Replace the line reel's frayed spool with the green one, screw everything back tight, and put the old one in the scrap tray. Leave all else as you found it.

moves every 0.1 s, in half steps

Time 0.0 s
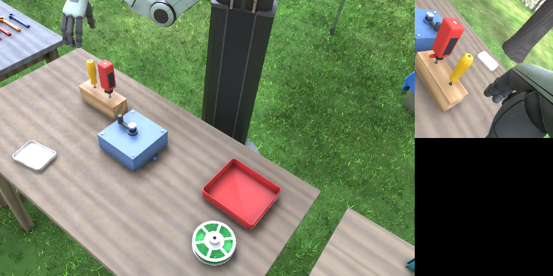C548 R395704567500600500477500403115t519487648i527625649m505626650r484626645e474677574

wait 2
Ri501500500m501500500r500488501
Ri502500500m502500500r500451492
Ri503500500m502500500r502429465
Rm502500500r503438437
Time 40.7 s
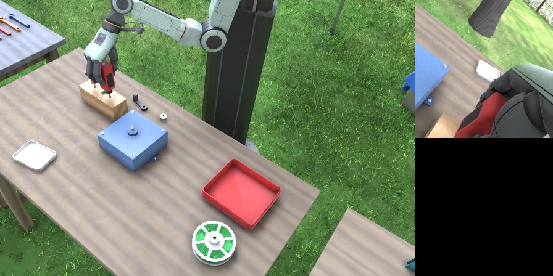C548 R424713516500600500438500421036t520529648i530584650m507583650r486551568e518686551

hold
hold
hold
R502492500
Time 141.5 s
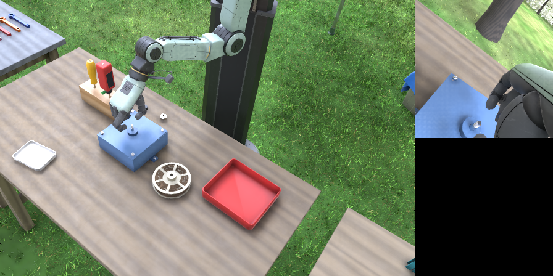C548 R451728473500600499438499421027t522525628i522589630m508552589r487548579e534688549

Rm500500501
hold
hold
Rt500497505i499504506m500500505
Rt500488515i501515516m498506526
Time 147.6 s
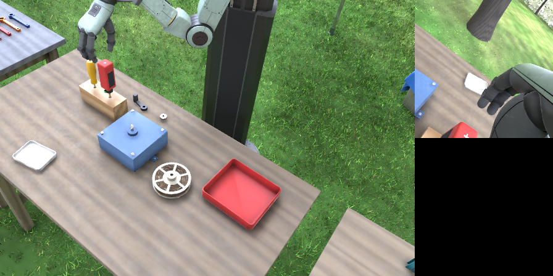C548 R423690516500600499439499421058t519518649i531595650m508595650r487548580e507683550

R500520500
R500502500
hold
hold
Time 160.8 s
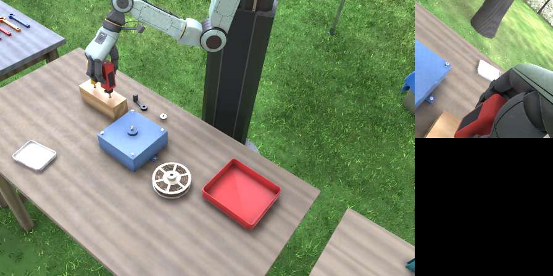C548 R424713517500600500440500420036t520529648i531583650m508584650r487552568e518686552

hold
hold
hold
hold
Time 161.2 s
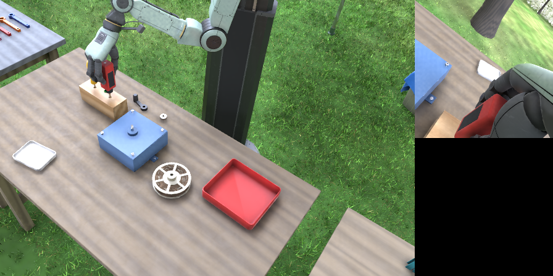C548 R424713517500600500440500420036t520529648i531583650m508583650r487552568e518686552

hold
hold
hold
hold
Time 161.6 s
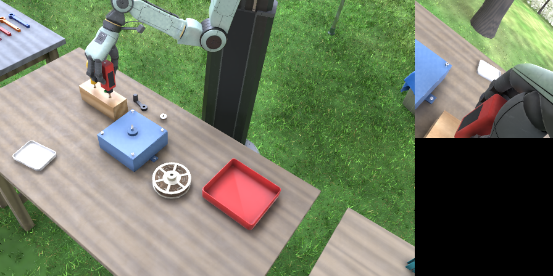C548 R424713517500600500440500420036t520529648i531583650m508583650r487552568e518686552

hold
hold
hold
hold
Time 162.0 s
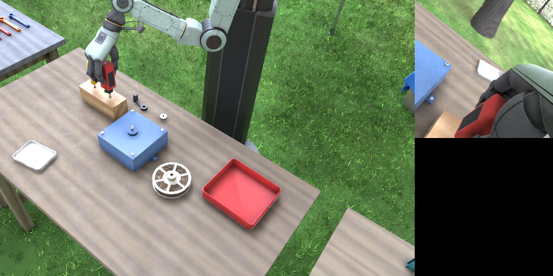C548 R424713517500600500440500420036t519529648i531583650m508584650r487552568e518686552

hold
hold
hold
hold
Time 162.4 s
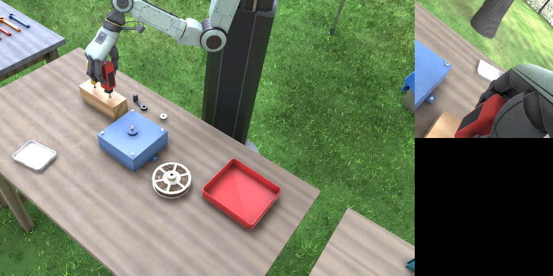C548 R424713517500600500440500420036t519529648i531583650m508584650r487552568e518686552

hold
hold
hold
hold
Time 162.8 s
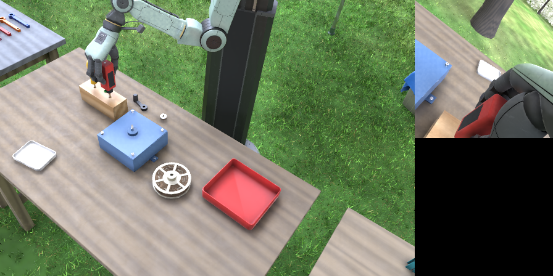C548 R424713517500600500440500420036t519529648i531583650m508584650r487552568e518686552

hold
hold
hold
hold
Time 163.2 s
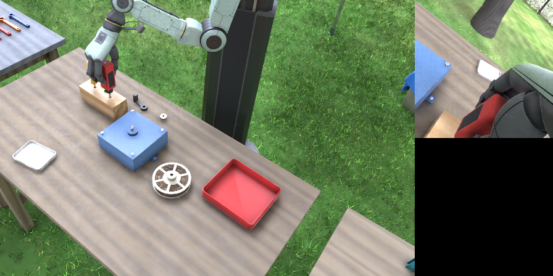C548 R424713517500600500440500420036t519529648i531583650m508584650r487552568e518686552

hold
hold
hold
hold
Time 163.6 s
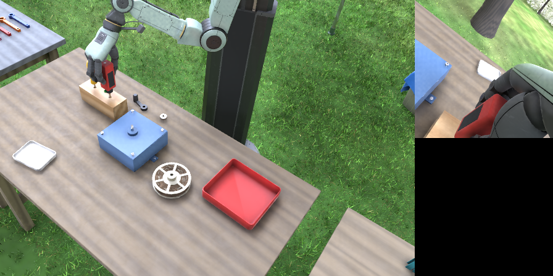C548 R424713517500600500440500420036t519529648i531583650m508583650r487552568e518686552

hold
hold
hold
hold
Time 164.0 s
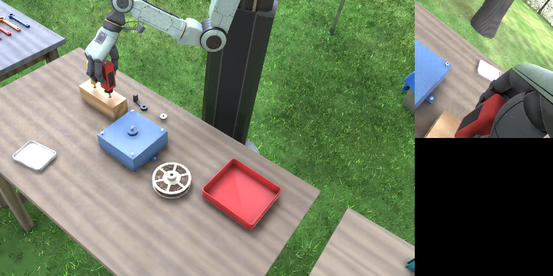C548 R424713517500600500440500420036t519529648i531583650m508583650r487552568e518686552

R500492500
R500478500
R500460500
R500448502
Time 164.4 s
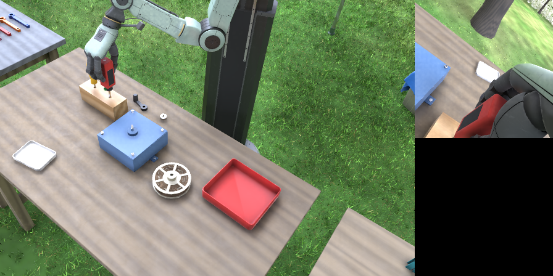C548 R424709517500600500439500420036t520529648i531583650m508584650r487552568e517686552

R500440502
R500440500
R500448498
R504454494500498500500
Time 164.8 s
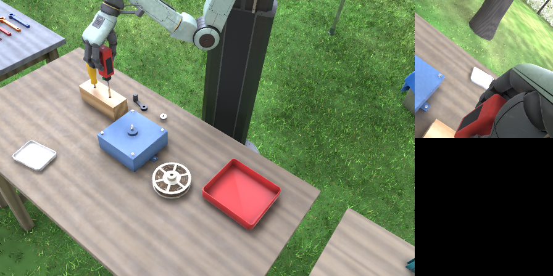C548 R424697517500600500439500420036t520529648i531583650m508584650r487552568e511685551

R532464474500496500500
R562476450500494500500
R576484437500492500500
R577490435500492498500
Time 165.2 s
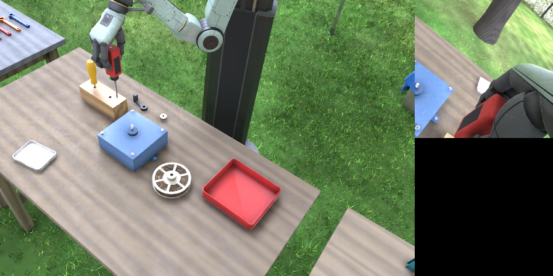C548 R435691508500600500443500418036t520529648i531583650m508584650r487552568e516686549

R572496439500492498500
R562502448498492500500
R536502470
R513500491
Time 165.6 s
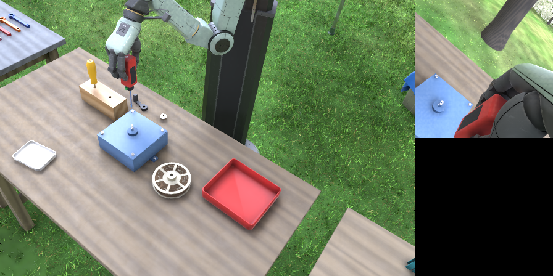C548 R448691497500600500447500415036t520529648i531583650m508583650r487552568e524687548

hold
R498498502500500498500
hold
R500498500
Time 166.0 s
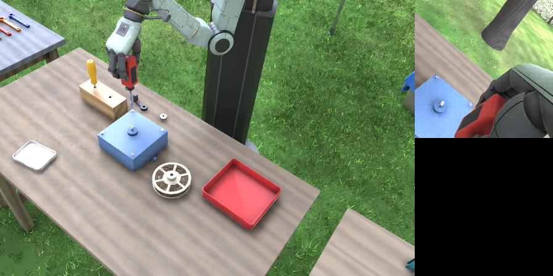C548 R448691497501600500447500415036t520529648i531583650m508583650r487552568e523687548

R500500500
R500506498502500500500
R498514496506500498500
R498516498
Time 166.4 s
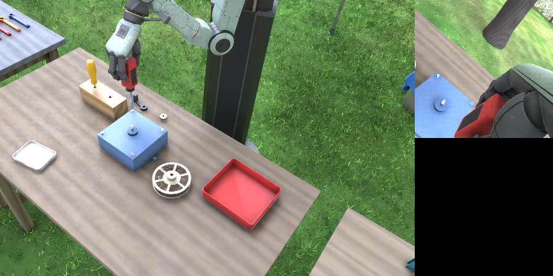C548 R448693497501600502447502415036t520529648i531583650m508583650r487552568e523687548

R500512500
R502512500
R502512500
R502516500
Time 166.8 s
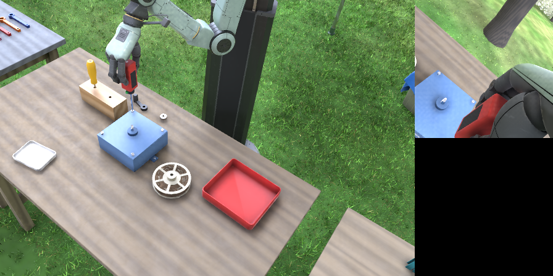C548 R448695497501600502447503415036t520529648i531583650m508583650r487552568e525687548

R500522500
R500522500
R500522500t505542484i498477493m499479492
Rt505544483i498476493m499478492
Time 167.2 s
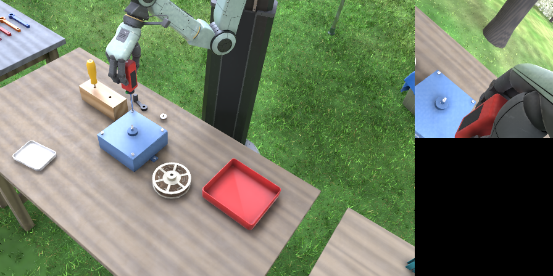C548 R448696497500600502447502415035t519529648i531583650m508583649r487552568e525687548

R502522500t506545482m499478491
R502522500
hold
R502522500t506544483i497477493m499478492
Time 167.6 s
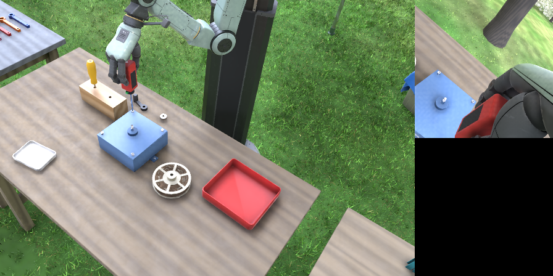C548 R448696497500600502447502415035t518529648i532582650m508584649r487552568e525687548

hold
R502522500
Rt506543484m499479492
R500522500
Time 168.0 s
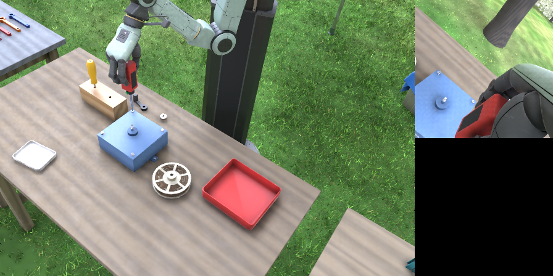C548 R448696497500600502447502415035t518529648i532582650m509584649r487552568e525688548

R500522500
R502522500
R502522500
R502522500
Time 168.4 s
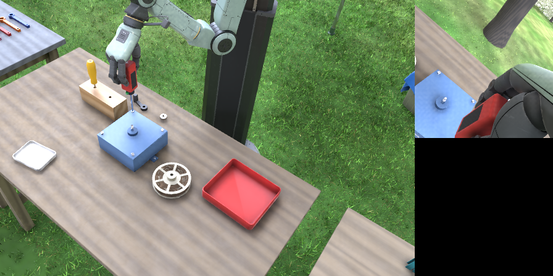C548 R448696497500600502447502415035t518529648i532582650m509584649r487552568e525688548

hold
R502522500
hold
R502522500
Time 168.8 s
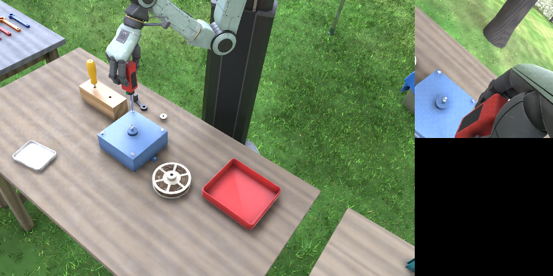C548 R448697497500600502447502415035t518529648i532582650m509584649r487552568e525688548

hold
R500522500
R500522500
Rt506542484i497478493
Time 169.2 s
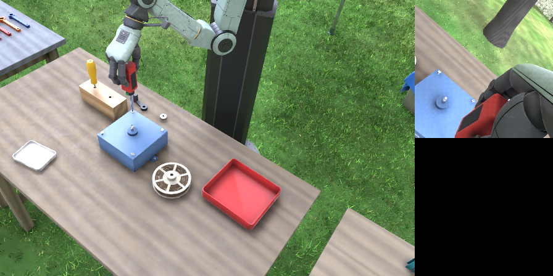C548 R448697497500600502447502415035t518529648i532582650m509584649r487552568e525688548

hold
hold
hold
R500522502
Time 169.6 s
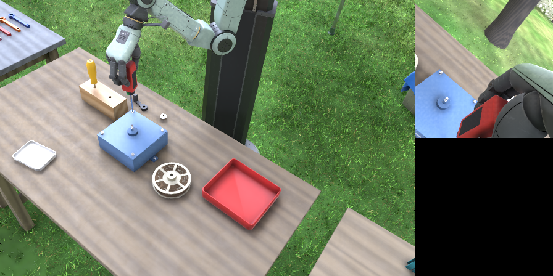C548 R448697497501600502448502414035t513528648i532579649m510584649r486553567e525688548

R500522502
hold
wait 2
R500508502
R500496502502502500500
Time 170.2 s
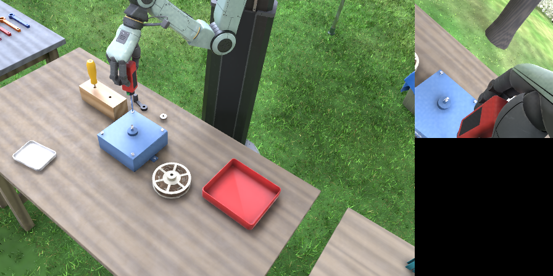C548 R449697497502600502448503414035t513528648i532579649m510584649r486553568e525688548

R498492502502490502500t510542485
R498492502500476502500
R500488502500470502500t509540486i496482494m498480493
R500484502500470502500
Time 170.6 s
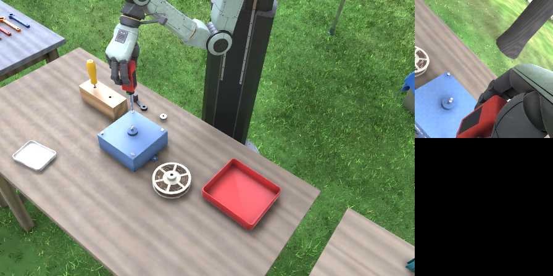C548 R448696497501600502463502407036t515528648i532580650m509583649r487552568e521687548

R500478500502480500500t507539486m498482493
R504472494502494500500
R528476478500506500500t505540486
R555484460500512500500m499481493
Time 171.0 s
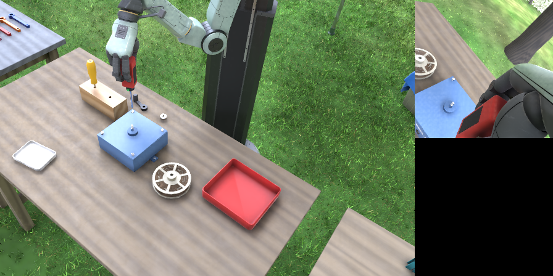C548 R450691495500600503469503405036t516528648i530581650m508583649r487552568e518686546

R570490449500516500500t505541486i498480494
R572494445498520500500
R570498445498522500500
R568498447498520500500t504540486i498481494
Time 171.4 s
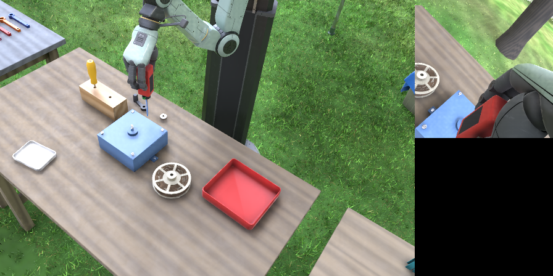C548 R466690483500600503456503410036t515528648i531581650m509583649r487552568e529688547

R566502450498516500500
R557506456498512500500t504539486m499482493
R534504474
R511500493500502498500t504538487i497482494
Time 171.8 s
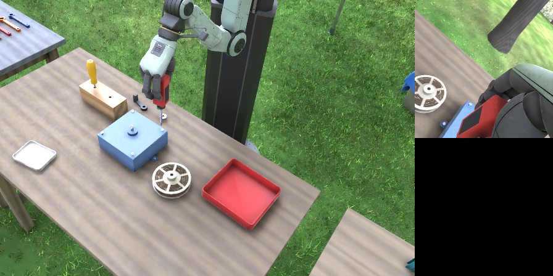C548 R478691474500600502447502415036t514528648i532581650m509584649r487552568e535688549

hold
hold
hold
hold
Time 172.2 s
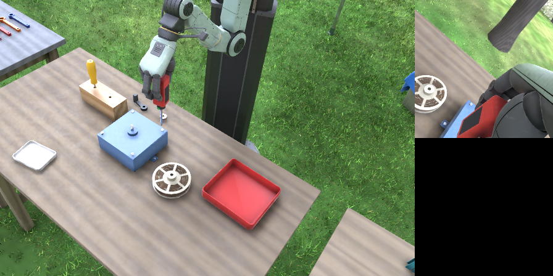C548 R477691475501600502447503415036t514528648i531581650m509584649r487552567e534688548

R502508498498500500500
R500518498498500498500
R500518500
R500514502t503538487
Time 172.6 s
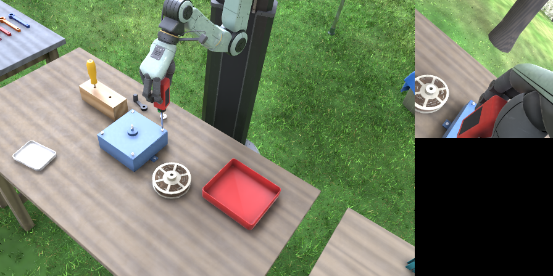C548 R478694474502600501447503415036t514528648i531581650m509584649r487552567e536689550

R500512500
R500512500
R500516500
R500520502
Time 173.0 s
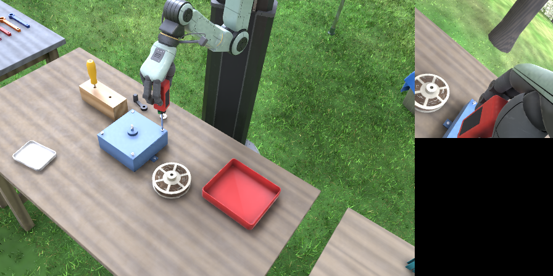C548 R478696474502600501447502415035t513528648i531580649m509584649r487553567e537689551

R500520500t504541486i498481494m499481493
R500520500t511544484i497480494m498479492
Rt511546483i497479493m498478492
R500522500
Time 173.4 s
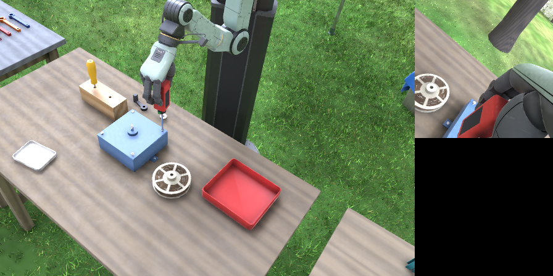C548 R478696474502600501447502415035t514528648i531581649m508583649r487552567e537689551

hold
hold
hold
R500522500
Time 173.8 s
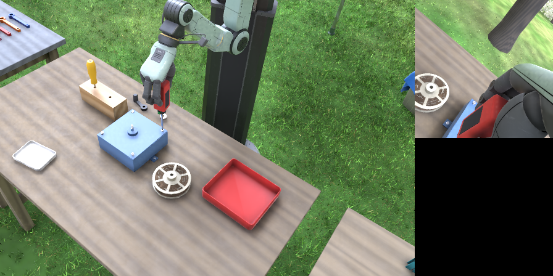C548 R478696474502600501447502415035t514528648i531581649m508583649r487552567e537689551

hold
hold
hold
hold
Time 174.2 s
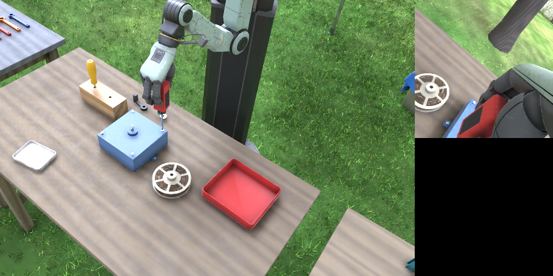C548 R477697474502600501447502415035t514528648i531581649m508583649r487552567e537689551

R500522500
hold
hold
hold
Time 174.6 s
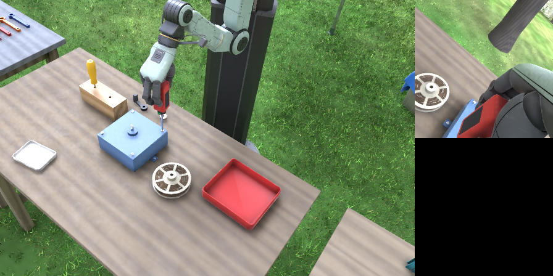C548 R477697474502600501447502415035t514528648i531581649m508583649r487552567e537689551

R502522500
hold
hold
hold
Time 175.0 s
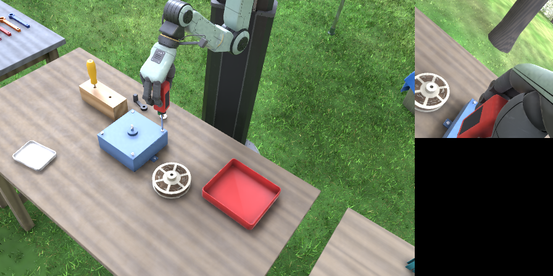C548 R478697474502600501447502415035t514528648i531581649m508583649r487552567e537689551

hold
R500522502
hold
hold
